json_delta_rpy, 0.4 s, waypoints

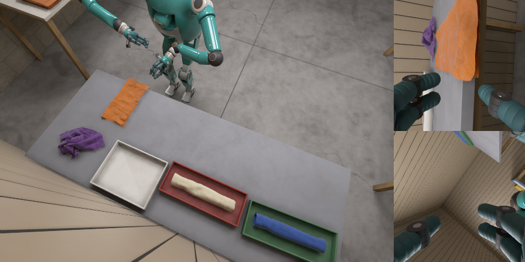R 432 19 227, 34 94 6, -73 30 -61, 39, tips 0 -29 146, 12 28 147, -12 28 147. L 477 88 38, 92 -24 -31, -32 0 -95, 40, tips 0 29 146, 12 -28 147, -12 -28 147. Base. Camera 1179 698 1116, -39 -16 -91, -42 91 2

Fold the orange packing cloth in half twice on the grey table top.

{"right": {"position": {"x": 32.7, "y": -23.2, "z": -13.0}, "rotation": {"roll": 0.3, "pitch": -9.5, "yaw": -16.5}, "thumb": {"thumb_x": 0.0, "thumb_y": 0.1, "thumb_z": 0.0}, "index": {"index_x": 0.0, "index_y": 0.1, "index_z": -0.1}, "middle": {"middle_x": 0.0, "middle_y": -0.4, "middle_z": -0.1}}, "left": {"position": {"x": 0.3, "y": 0.1, "z": 1.1}, "rotation": {"roll": 0.0, "pitch": -0.1, "yaw": 0.0}, "grip": 0.31, "thumb": {"thumb_x": 0.0, "thumb_y": -0.2, "thumb_z": 0.0}, "index": {"index_x": 0.0, "index_y": 0.5, "index_z": -0.1}, "middle": {"middle_x": 0.0, "middle_y": 0.8, "middle_z": -0.1}}, "base": {"forward": 0.2, "left": -0.1, "turn_left": 0.0}}
